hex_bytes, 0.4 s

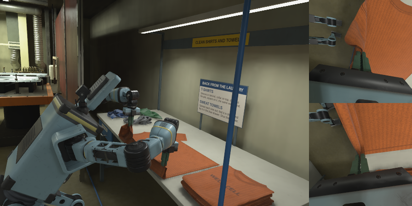R 79 527 1026, -11 99 -6, 86 12 50, 4. L -144 453 1427, -4 100 -2, 86 5 50, 3. Base. Camera 1404, 1 20 98, 100 -6 0

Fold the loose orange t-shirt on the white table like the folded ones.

8028F681693A7F9806FC97E5A668018F08117F7FA7800800800
